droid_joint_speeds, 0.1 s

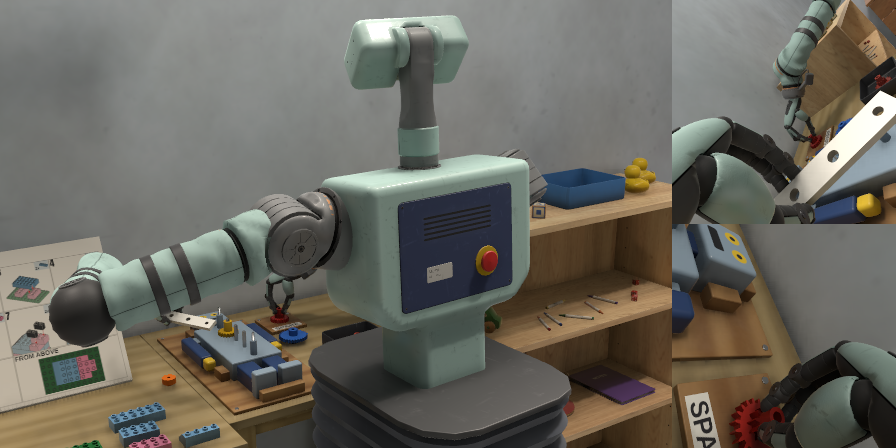R joints 59 30 -62 68 64 -49 34, 602 -71 38, 4 3 -100, 85 53 5, 5, tips 12 30 104, 21 47 105, 4 49 104. L joints 13 77 -22 110 139 -46 -54, 417 272 162, 19 -37 -91, -41 81 -42, 17, tips 13 -25 104, 20 -54 105, 6 -54 105. Torso joints 303. Base. Camera -1023 862 754, 80 -54 -27, -56 -83 -2

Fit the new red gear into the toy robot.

[0.05, 0.13, 0.04, 0.24, 0.08, -0.19, 0.14, 1.00, 0.000, 0.000, 0.000, 0.000, 0.000, 0.000, 0.000, 0.000, 0.000, 0.00, 0.00, 0.00, 0.01, -0.01, 0.01, 0.00, 0.97, 0.000, 0.000, 0.000, 0.000, 0.000, 0.000, 0.000, 0.000, 0.000, 0.000, 0.000, 0.000, 0.00]
